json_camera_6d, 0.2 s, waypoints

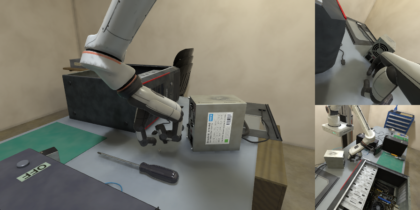R 7 118 547, 1 94 34, 96 -10 25, 6, tips 24 47 154, 25 86 156, 9 62 105, -14 57 94, -30 56 84. Camera 314, -1 -95 -33
{"arm": {"position": [0.007, 0.118, 0.547], "rotation": [-0.270, -0.321, 0.908, 0.963, -0.096, 0.252], "gripper": 0.006, "thumb": [0.024, 0.047, 0.154], "index": [0.025, 0.086, 0.156], "middle": [0.009, 0.062, 0.105], "ring": [-0.014, 0.057, 0.094], "little": [-0.030, 0.056, 0.084]}}

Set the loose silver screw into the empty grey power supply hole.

{"arm": {"position": [0.007, 0.127, 0.551], "rotation": [-0.269, -0.322, 0.908, 0.963, -0.095, 0.252], "gripper": 0.006, "thumb": [0.024, 0.046, 0.155], "index": [0.025, 0.086, 0.156], "middle": [0.009, 0.062, 0.106], "ring": [-0.014, 0.057, 0.093], "little": [-0.030, 0.056, 0.085]}}
